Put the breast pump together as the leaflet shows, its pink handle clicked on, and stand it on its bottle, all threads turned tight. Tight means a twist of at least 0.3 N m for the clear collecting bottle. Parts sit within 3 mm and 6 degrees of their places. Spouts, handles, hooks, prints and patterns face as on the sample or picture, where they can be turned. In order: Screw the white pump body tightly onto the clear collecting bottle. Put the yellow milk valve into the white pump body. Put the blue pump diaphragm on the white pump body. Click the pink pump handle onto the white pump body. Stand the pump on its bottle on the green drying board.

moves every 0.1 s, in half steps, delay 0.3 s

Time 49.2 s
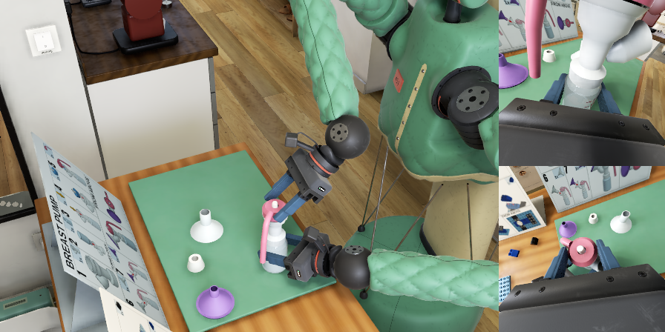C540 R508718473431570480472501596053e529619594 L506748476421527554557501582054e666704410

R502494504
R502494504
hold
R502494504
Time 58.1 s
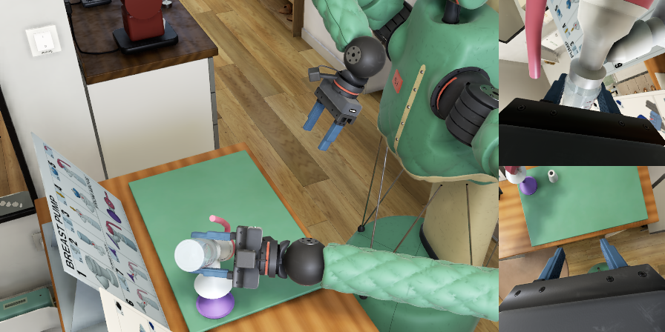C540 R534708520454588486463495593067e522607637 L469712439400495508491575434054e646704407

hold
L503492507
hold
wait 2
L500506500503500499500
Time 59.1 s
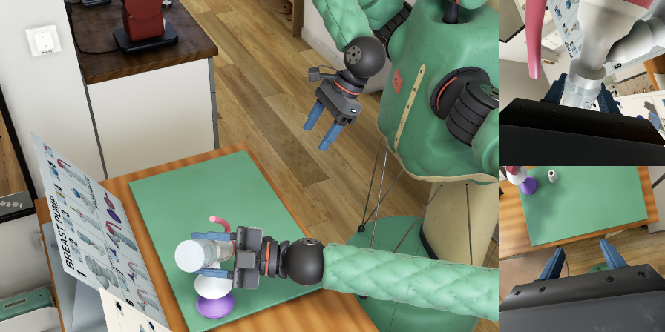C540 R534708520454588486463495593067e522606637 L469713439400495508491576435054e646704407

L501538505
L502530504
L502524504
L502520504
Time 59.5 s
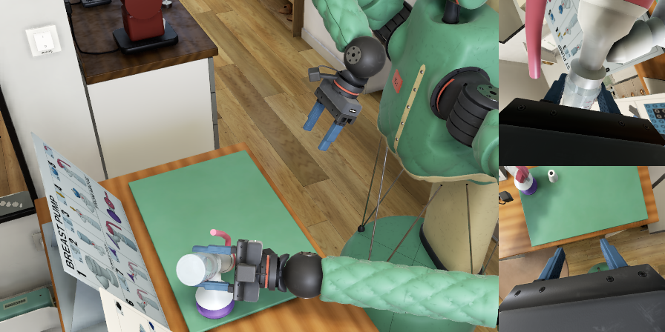C540 R534708520454588486463495593067e522606637 L469722438400495508491576435054e646706407

L502520504
L501518503
L500524504
L500526504
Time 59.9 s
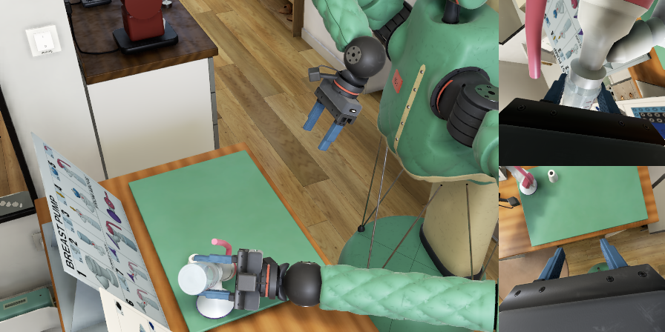C540 R534708520454588486463495593067e522606637 L469728438400495508491576435054e645707406

hold
hold
L501526505
L501524505
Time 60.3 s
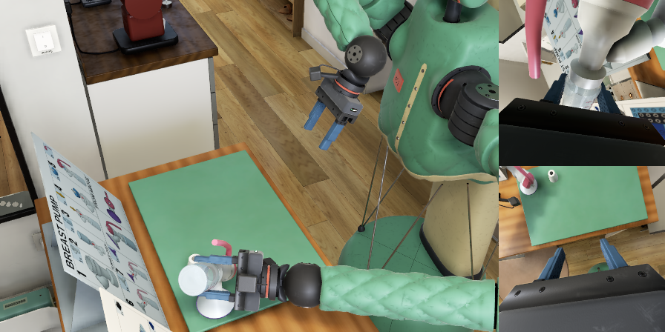C540 R534708521454588486463495593067e522607636 L469728438400494508490576436054e644707406

L501510505
L501494505
L502478508
L502464513502500501500
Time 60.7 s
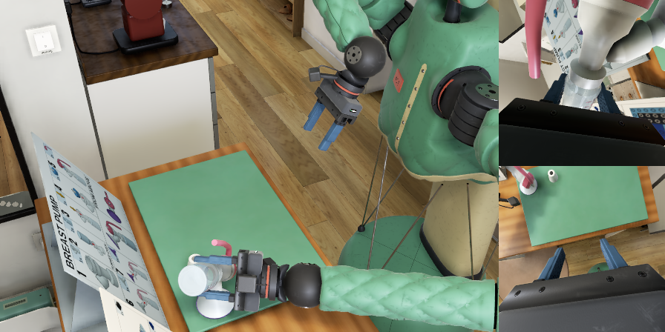C540 R534708520454588486463495593067e521607636 L469728438400495508491577436054e644707406

L506464529518506497500
L508478549536514491500e495492501
L508490568551522484500e486494501
L505496580563526477500
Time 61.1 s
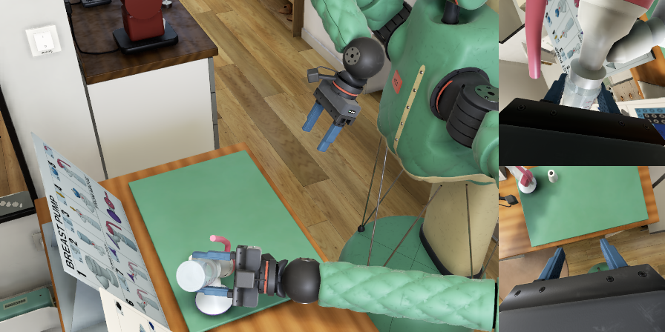C540 R533709520454588486463495593067e522607637 L468725439400495509491577437054e645707406

L506500583562526474500
L506498571551520477500
L506498560540514480500
L506494555536512479500
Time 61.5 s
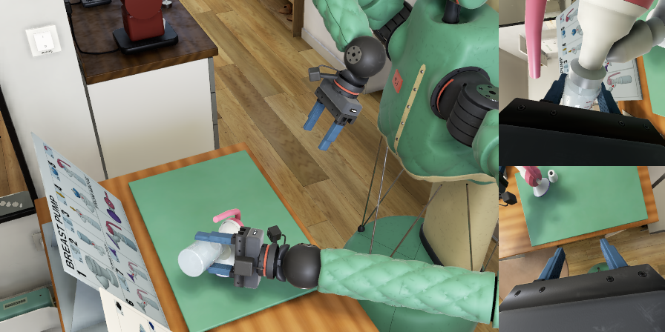C540 R534708520454588486463495593067e522606637 L470724453403502524495596473054e644706406

L507496558536514479500
L508498565540514475500
L510510592561518460500e462510498
Re493512491 L510514616575522445500e449508500
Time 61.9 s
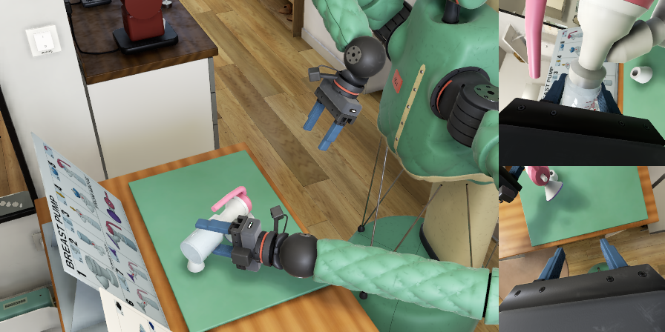C540 R534708520454588486463495593067e522606637 L471725464407507536509600502054e641706406

L511524614575522438500e446508500
Re493502489 L512524601569518436500e445514502
L515530591566516430500e444518504
L515540584564514424500e440524506
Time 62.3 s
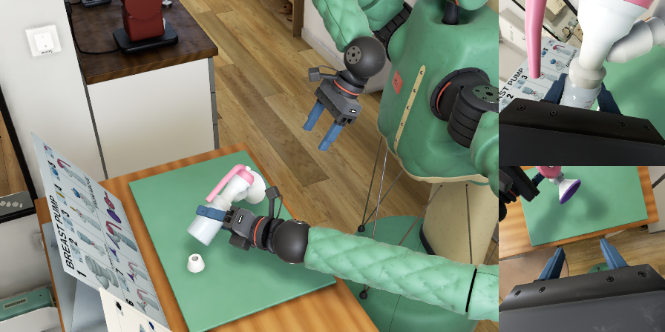C540 R534708520454588486463495593067e522607637 L472729483417515553541581541054e635707406

L511538567554512430500e449526504
L509534543537508445500e459528506
L508528526521504468500e476534504
L504526516
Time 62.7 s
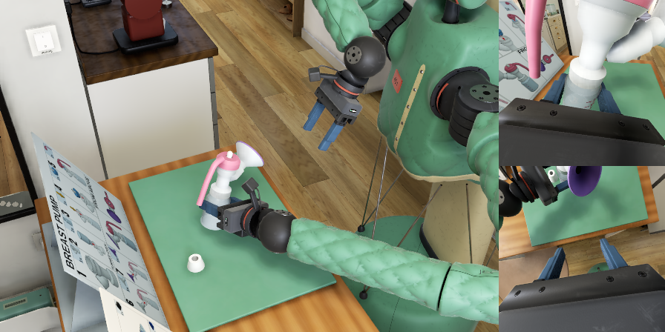C540 R534708520454588486463495593067e522607636 L475737501434524571575524561054e624709407

L503518511501500498500
L501504505500500500500
L501496503
hold
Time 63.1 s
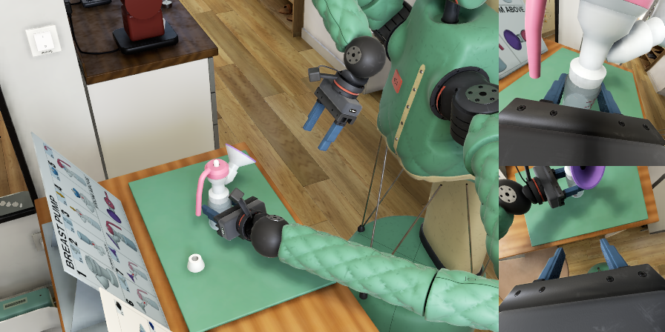C540 R534708520454588486463495593067e522606636 L476744506441527576579500561054e620714407

hold
hold
hold
L502498501
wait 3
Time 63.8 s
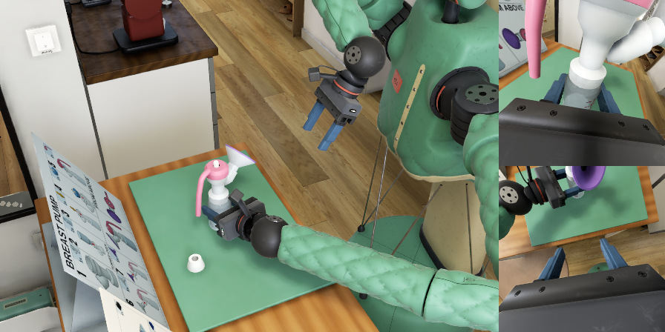C540 R534708520454588486463495593067e522606636 L476744506441527577579500561054e619714407

L501500503
L501506503
L501510503
L501510503
L502510501
